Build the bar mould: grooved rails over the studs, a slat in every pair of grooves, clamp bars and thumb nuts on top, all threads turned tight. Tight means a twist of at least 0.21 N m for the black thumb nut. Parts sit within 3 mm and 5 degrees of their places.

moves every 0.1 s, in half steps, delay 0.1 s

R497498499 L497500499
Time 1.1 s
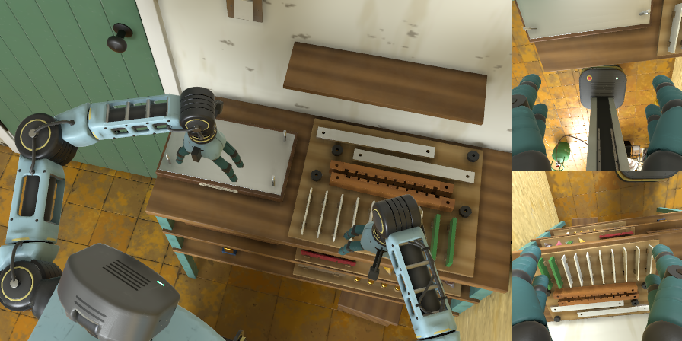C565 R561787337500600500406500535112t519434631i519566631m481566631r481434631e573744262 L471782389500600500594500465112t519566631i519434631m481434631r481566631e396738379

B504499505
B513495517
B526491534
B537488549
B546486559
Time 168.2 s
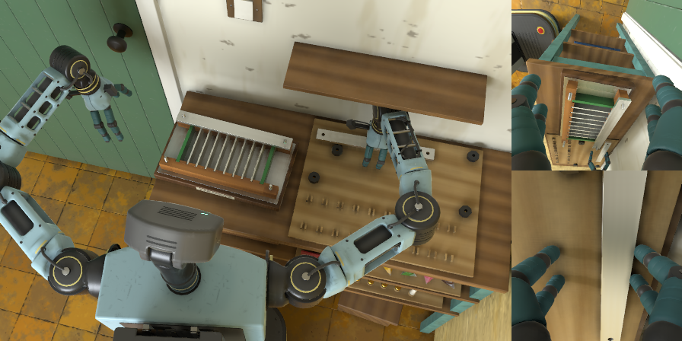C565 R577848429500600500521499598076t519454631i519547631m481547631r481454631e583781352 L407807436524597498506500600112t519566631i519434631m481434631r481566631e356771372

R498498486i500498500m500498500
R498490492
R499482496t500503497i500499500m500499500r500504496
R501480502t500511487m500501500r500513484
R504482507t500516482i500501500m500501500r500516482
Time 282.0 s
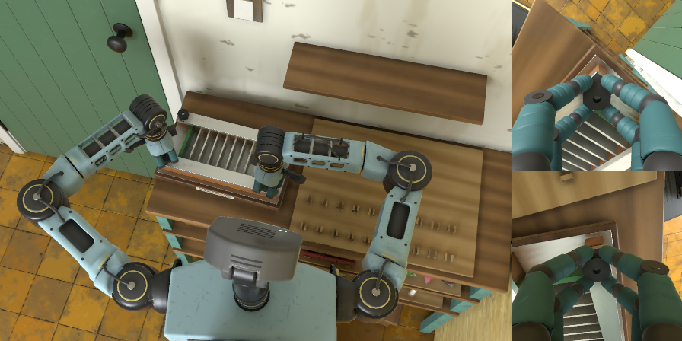C565 R505831396500600500455500411002t519491630i519509630m481510630r481491630e580778377 L435831417500600499457501590007t519511631i519489631m481488630r481512630e384775360

Rt500504498i500492497m500493497r500509496 L501498497t500492497i500512495m500511496r500490496
R501498497t500503499i500494498m500494498r500507497 L501498497
Rm500495498 Li500512495
Rt499502499i500495498r500506497 Lr500491496
Rm500495498r500506498
Rm500496499 Lm500509496
Rr500506498
R501498497500508500500 L502498499500506500500
R501498497500546500500 L502498499500546500500
R501500497500590500500 L502498499500590500500e503496503
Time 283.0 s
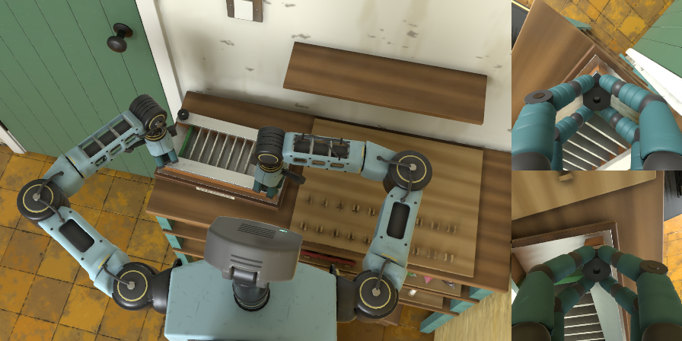C565 R505831396500600500453500412002t519491630i519509630m481510630r481491631e580777377 L435831417500600499460501592004t519510630i519490631m481490630r481511630e384775360

R501500497500624500500e498494501 L501498497502624499500
R501500497500636500500 L501498497502636499500t499493497i500513494m500510495r500490496
R501498497500640500500t500504499i500494498m500494498r500507497 L501498497502640499500t499492496i500515493m500512494r500488495
R501498497500640500500i500493497m500493497r500508496e497490499 L502498499500640500500t499491496i500516492m500513494r500487494
R501500497501640502500 L504498499500640500500i500517492r500486494e504506505
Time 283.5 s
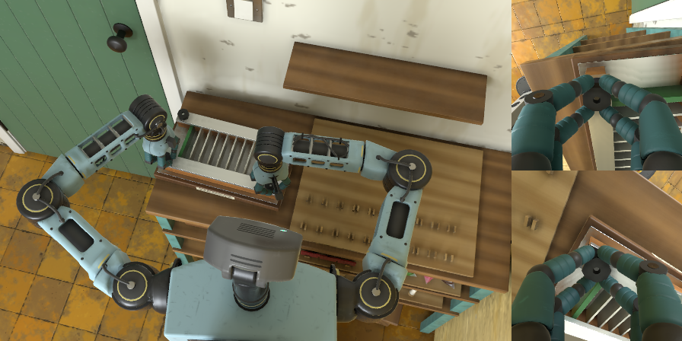C565 R505831396500600500401501484002t519490630i519508630m481510630r481491631e579777377 L435831417500600500548500588004t519510630i519490631m481490630r481511630e384775360

R501500497501640502500i500494497r500507497 L504498499500640500500t500491496i500517491m500514493r500486493
R501498497501640502500i500495498m500495498r500506498 L503498497502640499500
R501498497501640502500t500503499i500496498r500505498 L501498497502640499500i500518491
R501498497501640502500i500496499m500496499 L501498497501640497500t499491496e500502500
R501498497501640502500t500502499i500497499r500505498 L502498499500640500500
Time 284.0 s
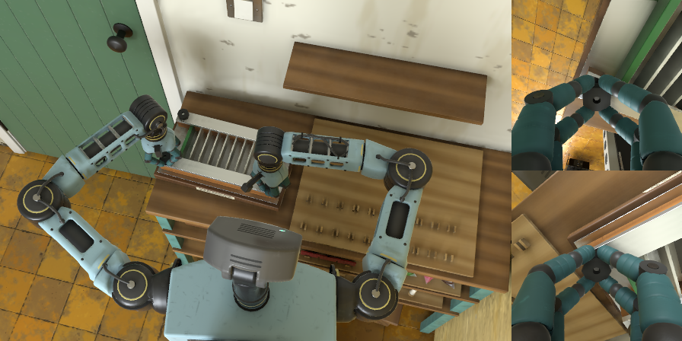C565 R505831396500600501445500584002t519491630i519509630m481510630r481491631e579775376 L435831417500600500600500491003t519509630i519490630m481490630r481510629e384777360

R501500497501640502500m500496499e499490498 L504498499500640500500
R501500497500640500500m500496499r500504499 L504498499500640500500e503496503
R501500497500640500500i500497499m500497499 L503498497500640500500
R501500497501640502500r500503499 L501498497500640500500
R501500497501640502500t499501500 L503498497500640500500
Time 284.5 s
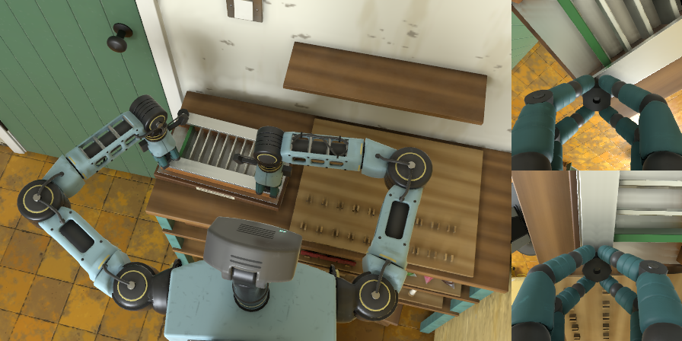C565 R505831396501600500545499589002t519491630i519509630m481511631r481491631e579772376 L435831417500600500542500409003t519509630i519490630m481490630r481510629e384776360

R501500497501640502500i500498499 L503498497500640500500t500493497i500513494m500511495r500489495
R501500497501640502500t500498500i500501499m500500499r500500499e499488498 L503498497499640498500t500498499i500505498m500504498r500496498
R503500497500624500500t500494500i500506500m500505500r500494500 L502498499500624500500t500501500i500499500m500499500r500501500
R503498497500546500500t500491501i500509501m500508501r500490501 L501498497500546500500t500503500i500497500m500497500r500503500
R501498497500456500500t500491501i500510501m500508501r500490501 L503498497500456500500t500505500i500495500m500495500r500504500e503494503
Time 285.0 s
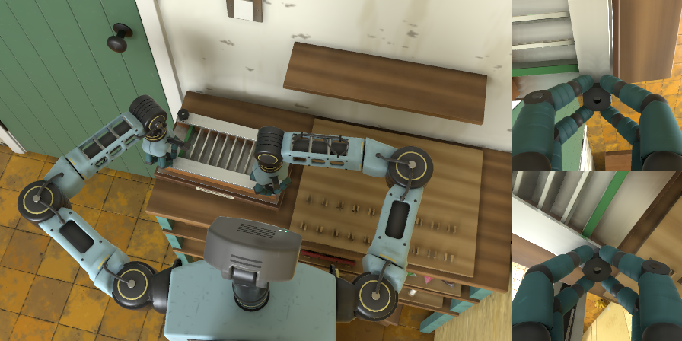C565 R505832396500600500598500520011t519485631i519513630m481514631r481487631e579771376 L435831418500600500455500411008t519511630i519488631m481489630r481513630e384777360

R501498497500388500500i500509501r500492501 L503498497498390501500t499507501i500493500m500492501r500507501
R502500499502364499500t500498500i500504500r500497500 L502498499500364500500t499507501m500492501
R502500499502358499500i500501500e503512501 L501498497500358500500t500504501m500493501r500503501
R502500499500358500500i500499500 L501498497500358500500m500498500
R501498497500358500500 L501498497500358500500r500501500
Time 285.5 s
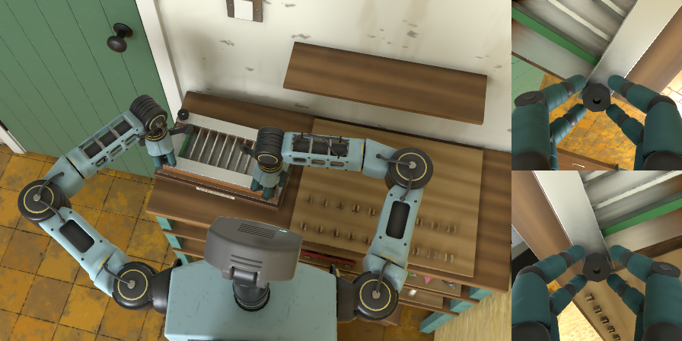C565 R505831396500600501552499585024t519480631i519520631m481520631r481480631e579773376 L435831417500600500535500406022t519519631i519481631m481480631r481519631e384777360

R501498497499358498500e498504501 L501498497501358502500m500501500
R501498497500358500500 L502498499501358502500e503496503
R501498497499356498500 L501498497501358502500
R502498499500358500500 L501498497500358500500
R502500499500358500500 L501500497500358500500e503496503
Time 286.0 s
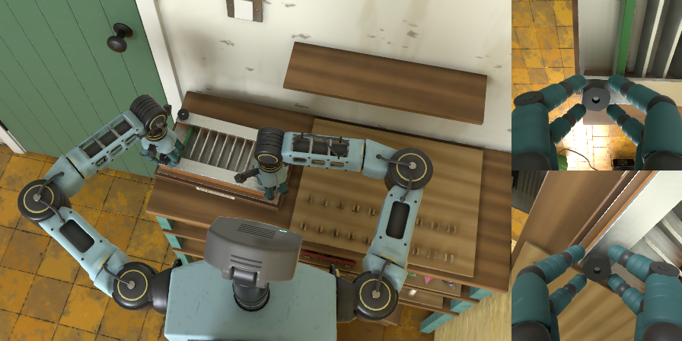C565 R505831396500600501441500581023t519480631i519520631m481520631r481480631e579774376 L435831417500600500600500496022t519519631i519481631m481480631r481519631e384776360

R502500499500358500500 L501500497500358500500
R501500497499358498500 L502498499500358500500
R501498497499358498500e496502501 L501498497500356500500
R501498497499358498500t500505500i500495500m500494500r500505500 L501498497501356502500t500495500i500504500m500504500r500496500e503494503
R501498497500358500500 L501498497501358502500
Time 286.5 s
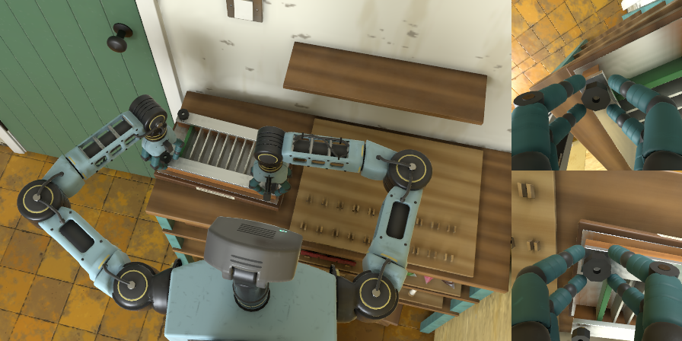C565 R505831396500600500401500488021t519482631i519519631m481519631r481481631e579776377 L435831417500600500552500586021t519518631i519481631m481481631r481519631e384776360

R501500497500372500500t500505500i500495500m500494500r500505500 L502496499500374500500t500495500i500504500m500504500r500496500
R501500497500452500500t500505500i500495500m500495500r500505500 L501498497500452500500t500495500i500504500m500504500r500496500
R502500499502544499500t500502499i500497499m500497499r500503499 L501500497500544500500i500504500m500504500r500496500
R501500497502612499500t500505498i500491497m500491497r500509497e500494500 L501500497500612500500i500504500m500504500r500496500e503496501
R501500497501636502500t500509496i500486494m500485493r500514494 L501498497500636500500t500497499i500503499m500502499r500498499
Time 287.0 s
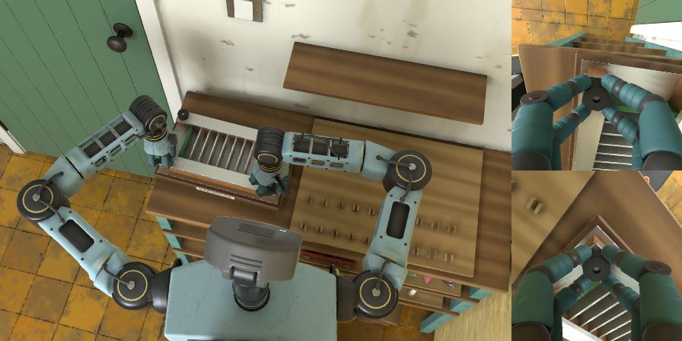C565 R505831396500600500409501459009t519487631i519512631m481513631r481487631e579777377 L435831417500600500524500597009t519512631i519487631m481486631r481513631e384776360

R501498497501642502500t500512495i500483492m500480490r500517492 L504498499500642500500t499494497i500509496m500509496r500491496
R503498497501642502500t500511496i500485493r500516492e502496499 L503498497500642500500t499490495i500515493m500514493r500484493
R503496497500642500500m500484492 L503498497500644500500i500516493r500484493
R503496497501642502500t499507497i500488494m500485493r500514493e497486499 L501496497500642500500i500515493m500513494r500484493
R503496497501644502500i500489495m500486494r500512495 L501496497502642499500t499493497m500512495r500487494
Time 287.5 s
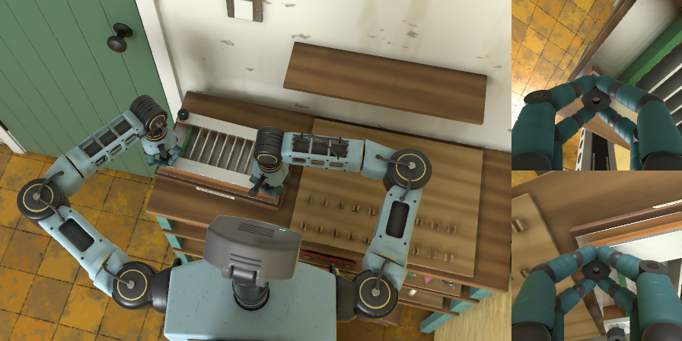C565 R505832396501600500419500559000t520493629i519507629m481508629r481492629e579776377 L435832418500600499596500527000t519506629i519491629m481492629r481509629e384775360

R503496497501644502500t499505498i500491496m500488495r500510496 L501496497502642499500i500513494r500488494
R501496497501644502500t499504498i500492496m500489495r500509496 L501496497502644499500r500489495e500500500
R501498497501642502500t499504499i500493497m500490496r500507497 L504496499500644500500t499497499i500510496m500507497r500491496
R501498497501642502500t500504499i500495498m500491497r500505498 L504494499500644500500t499497499m500505498
R501498497500644500500t500504499i500496499m500491497e496488499 L504496499500644500500t498499500i500508497m500502499r500493497
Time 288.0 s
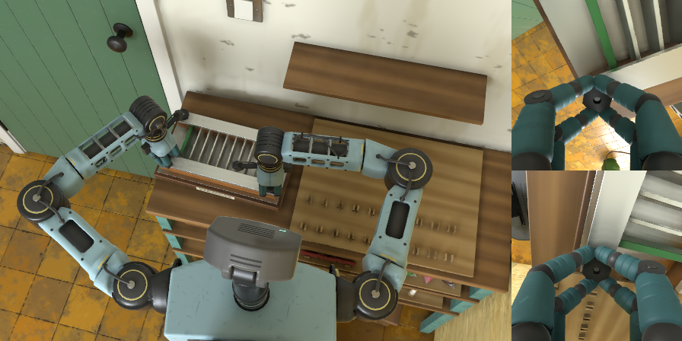C565 R505832396500600500522500598000t519491630i519505629m481509631r481495629e580774376 L435832417500600500563500422000t520502628i519490630m481496628r481510629e384777360

R501498497500644500500t500504499i500498499m500492497r500501499 L504496499500644500500t498501501i500506498m500499500r500494498
R501498497500640500500t500502499i500500499m500494498r500500499 L504496499500640500500t499504502i500505498m500497501r500495499e503496503
R501498497500472500500t500501499i500501500m500498499r500500499 L501498497500472500500t498508503i500502499m500494502r500498500
Rt500499500i500502500m500501500r500499500 Lt497515504i500497500m500487503r500503500
Rt500497500i500503500m500503500r500497500 Lt496519504i500493500m500482504r500507500
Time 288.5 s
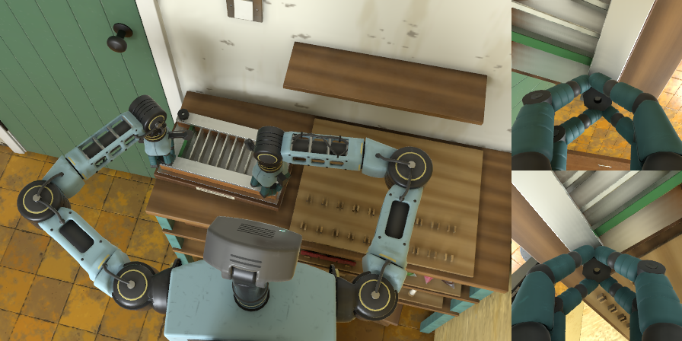C565 R505832396501600500558500581002t519491630i519508630m481509630r481492630e579773376 L435832418500600500527500404000t521504628i519489630m481495628r481511631e384777360

Rt500494500i500503499m500507500r500497499 Lt498516503i500491501m500484503r500509501
R502500499t499489501i500508500m500513501r500491500 Lt499512502i500493501m500485503r500506501
Rt499489501i500510501m500514501r500489501 Lt499505500i500497500
Rt499494501i500510502m500512501r500489502 Lt500501500m500498500r500501500
Rt500499500i500505501m500503500r500496501 L501498497500486500500t500498500m500502500
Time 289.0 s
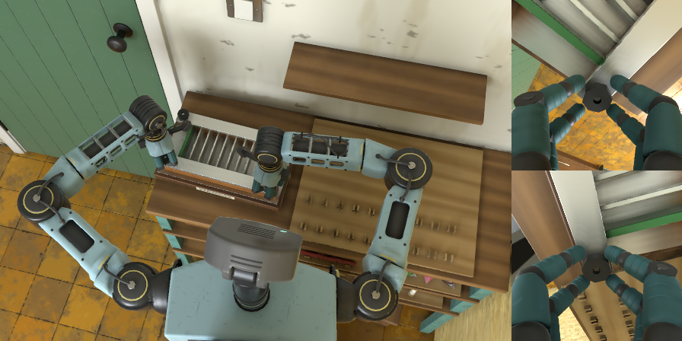C565 R506832396501600500550500587024t518479631i519519630m481521631r481481630e579773376 L435832418500600500537500407025t518521631i519480631m481478632r481519631e384777360

Ri500501501m500499500 L503496497500442500500
Rt500502500i500499500m500497500 L503494497500398500500
L504494499500370500500
L504494499500360500500t500494500i500507501m500506500r500495500
L502496499500358500500i500509501
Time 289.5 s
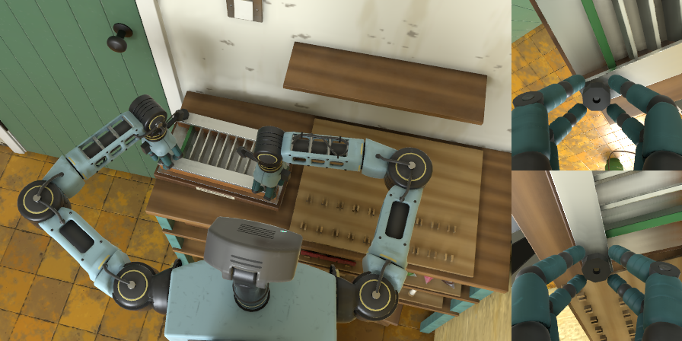C565 R506832396501600500550500587023t518481631i519520631m481520631r481480631e579773376 L435831418500600500582500443023t519519631i519480631m481481631r481519631e384777360

L501496497500372500500t500494500i500505500m500506500r500495500
L501498497500414500500t500495500i500505500m500505500r500495500
Lt500497499i500505499m500504499r500496499
L501498497501488502500t500494497i500511496m500510496r500491496
Li500510495m500510495r500491496
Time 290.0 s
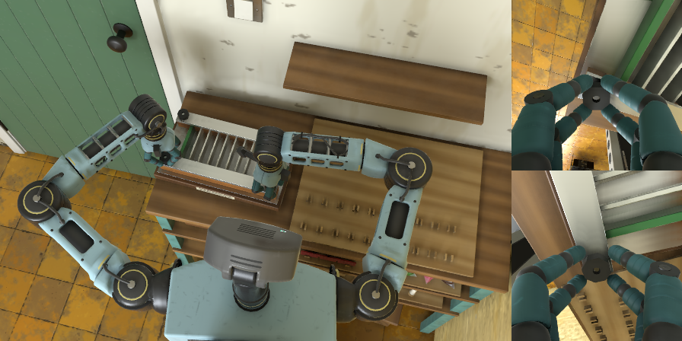C565 R505832396501600500550500587023t518481631i519520631m481520631r481480631e579773376 L435831418501600500600499509006t519511631i519489631m481488631r481512631e384777360

hold
Lt500495498i500510496m500510496r500491497
L503496497r500491496
Lt500494498i500510496m500510496r500490496
hold
L505494496i500510495r500491496
Lt500495498
Li500511495m500511495
Lt500494497i500513494m500512494r500490495
Lt500493497i500514494m500514494r500488495
hold
L503494497500530500500i500515493
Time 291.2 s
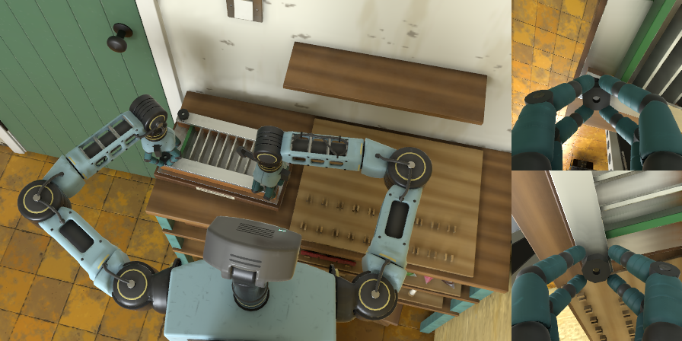C565 R505832397501600500550500587023t518481631i519520631m481520631r481480631e579773376 L435831418500600500600500509003t519510630i519490631m481489630r481511630e384777360

L503496497500572500500e503496503
L503496497500606500500i500514493
L503496497500622500500t499496498m500510495
L503494497499626498500t499496499i500512495m500509496
L505494496499628498500t499499500i500510496m500505498r500492497
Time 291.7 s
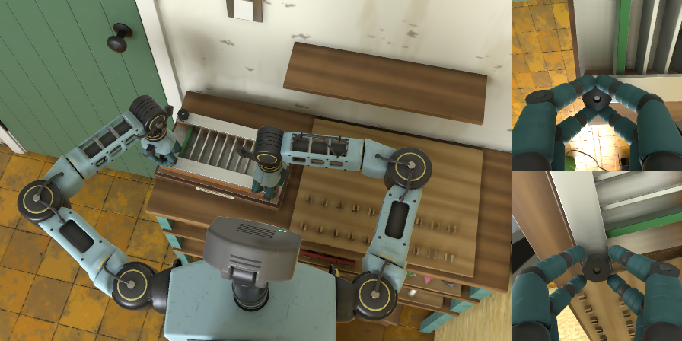C565 R505832396501600500550500587023t518481631i519520631m481520631r481480631e579773376 L435831417500600500587500452000t520504628i519491630m481497628r481509629e384777360

L505496496500630500500t498503502i500509497m500498501r500494498e503496503
L503500497501466502500
hold
hold
hold
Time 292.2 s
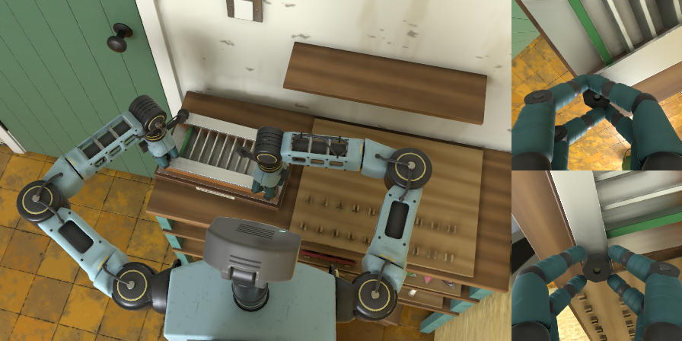C565 R506832396501600500550500587023t518481631i519520631m481520631r481480631e579773376 L435831417500600500578500437000t521500626i519489632m481500626r481511631e384776360

L502502499
L502500499500502500500t498505502i500508496m500496502r500495498
hold
hold
hold
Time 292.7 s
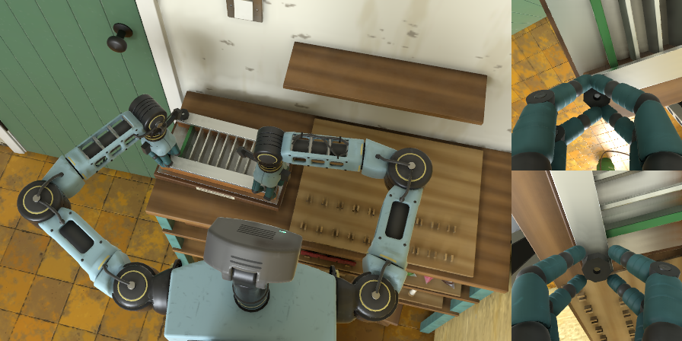C565 R506832396501600500550500587023t518481631i519520631m481520631r481480631e579773376 L435831417500600500580500440000t521501627i519490631m481500626r481510630e384777360

L501498497
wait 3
L501498497
Lm500495502
Lt498505502r500494497
hold
Rt500499500i500501500m500501500 Lt499505502i500507497
Lt499507503i500504498m500493504r500497498
Lt499513504i500496500m500486505r500503500
Lt499518504i500490500m500480505r500508500
Lt499518504i500489500m500479506r500509501
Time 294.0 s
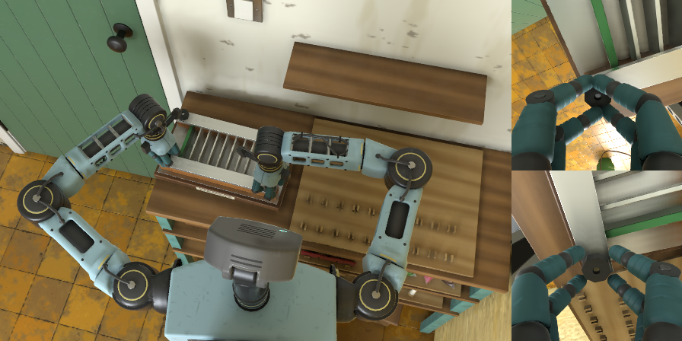C565 R506832396501600500550500587024t518480631i519520631m481521631r481480631e579773376 L435830418500600500580500440001t520506628i519488631m481497626r481513631e384776360

Lt499516503m500480505
Lt499505501i500497500m500490502r500503500
Lt499500500m500498501
R501498497 Lt499497500i500501500m500503500r500499500
R501488497 L503488497500498500500t500496499i500505499m500506499r500494499
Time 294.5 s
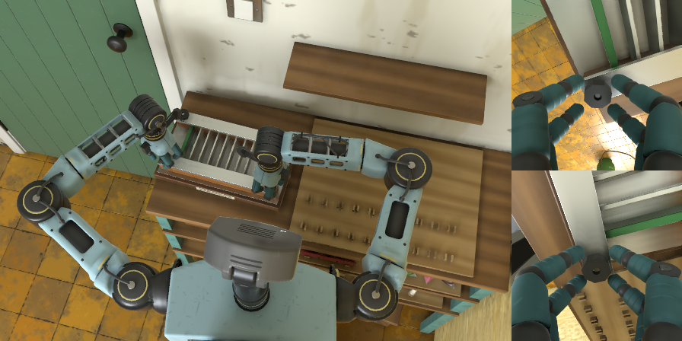C565 R505832396501600500550500587024t518480631i519521631m481521631r481480631e579773376 L435830417500600500580500440026t519522631i519479631m481477631r481520631e384777360

R501474497t500496500i500504500m500504500r500496500 L503478497t500494498i500509497m500509497r500490497
R499458492t500487500i500513500m500512500r500487500 L502462493t500499499i500505498m500504498r500495498
R499450484i500512500m500512500 L499452484t500508500i500493500m500493500r500508500
R495448472r500491500 L495448472t500515501i500483502m500484502r500518502
R493454464 L492452463t500513501i500483502m500484502r500518502
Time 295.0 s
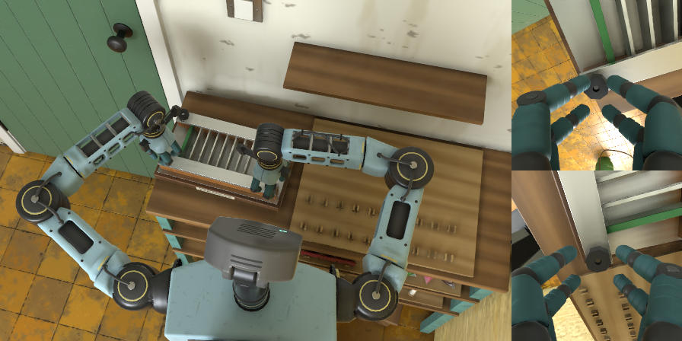C565 R505825395500600500550500587046t518469631i519531631m481531631r481470631e579770376 L435824416500600500580500441024t519522630i519482630m481481630r481518630e383775359

R490460457 L490458457m500489501
R489464453 L489464453
R490468451 L490468451
R490470449 L490470451t500501500
R491474452 L492474454
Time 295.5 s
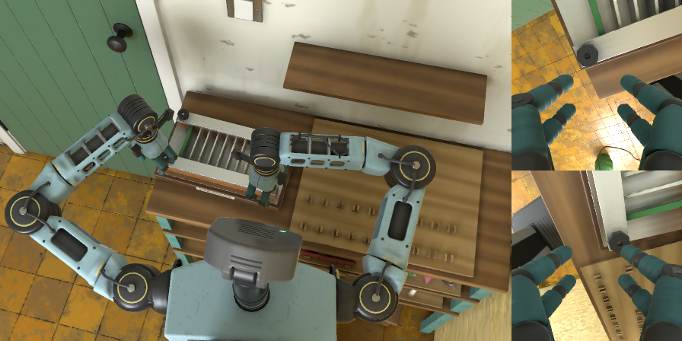C565 R503817386500600501550499587050t518467631i519533631m481533631r481467631e578766375 L432816407500600500580500441048t519532631i519468631m481467631r481533631e379774352

R492478461 L494476460
R495486472 L495484472
hold
L500498494
hold
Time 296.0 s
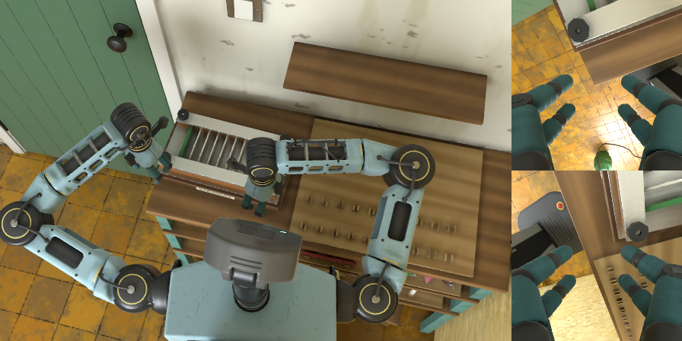C565 R501813379501600500550499587050t518467631i519533631m481533631r481467631e577764375 L431812400500600500580500441049t519533631i519468631m481467631r481533631e377774349

hold
hold
hold
hold
L502500499
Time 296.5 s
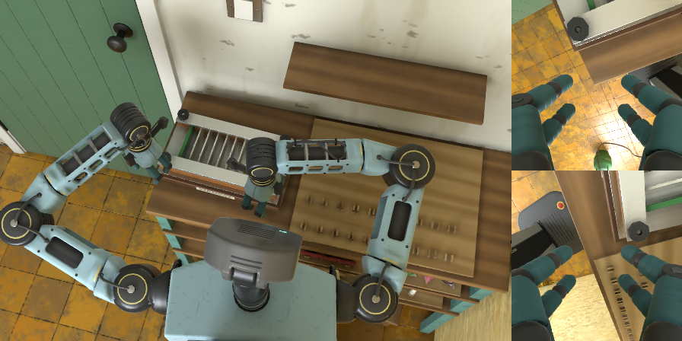C565 R501813379501600500550500587050t518467631i519533631m481533631r481467631e577764375 L431812400500600500580500441049t519533631i519468631m481467631r481533631e377774349

hold
hold
hold
hold
hold
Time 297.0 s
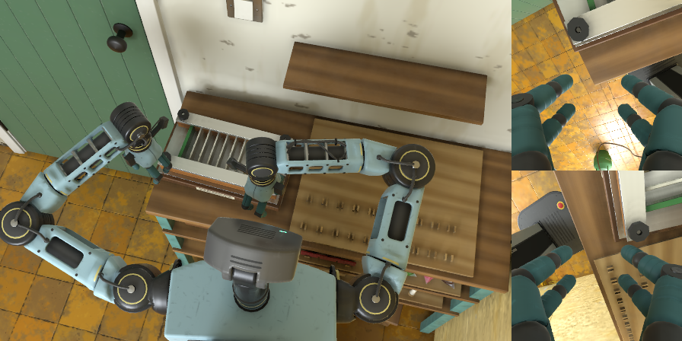C565 R501813379501600500550500587050t518467631i519533631m481533631r481467631e577764375 L431812400500600500580500441049t519533631i519468631m481467631r481533631e377774349

done
